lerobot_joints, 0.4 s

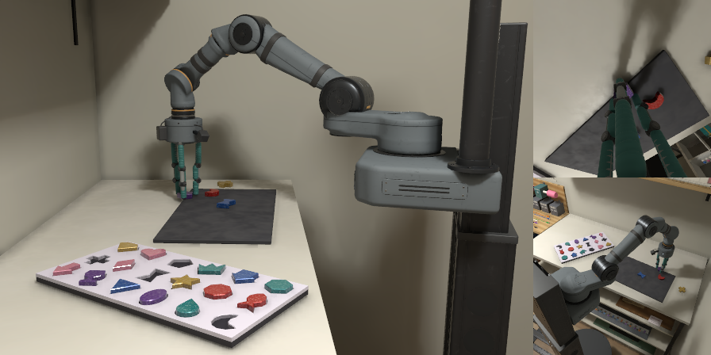R joints 22 -12 52 76 -16 62 -37, 650 -132 849, -1 0 -100, 19 -98 -1, 39. Torso joints 732. Base. Camera 26 1242 1197, 27 -94 -20, -96 -28 0
{"j1.pos": 21.6, "j2.pos": -11.9, "j3.pos": 51.7, "j4.pos": 76.2, "j5.pos": -16.4, "j6.pos": 61.6, "j7.pos": -37.2, "grip.pos": 31, "t1.pos": 731.6, "forward.pos": 0.0, "left.pos": 0.0, "turn_left.pos": 0.0}

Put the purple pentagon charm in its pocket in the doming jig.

{"j1.pos": 21.5, "j2.pos": -11.9, "j3.pos": 50.1, "j4.pos": 76.2, "j5.pos": -17.0, "j6.pos": 63.4, "j7.pos": -37.7, "grip.pos": 23, "t1.pos": 731.6, "forward.pos": 0.0, "left.pos": 0.0, "turn_left.pos": 0.0}
